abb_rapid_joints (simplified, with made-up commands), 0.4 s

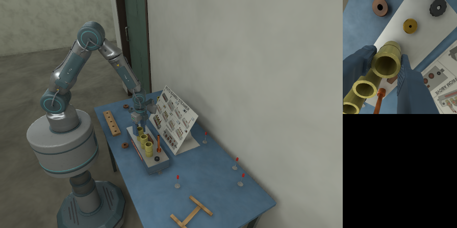R joints 22 32 124 1 24 45, 437 -165 144, 0 0 -100, 93 37 0, 43. Torso joints 271. Base. Camera 113 -1123 1009, 39 70 -60, 88 -47 1
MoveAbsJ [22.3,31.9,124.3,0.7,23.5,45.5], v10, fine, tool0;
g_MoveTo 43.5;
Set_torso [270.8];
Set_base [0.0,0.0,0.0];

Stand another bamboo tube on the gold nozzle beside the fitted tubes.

MoveAbsJ [22.1,33.1,124.5,-0.2,22.0,46.5], v20, fine, tool0;
g_MoveTo 34.0;
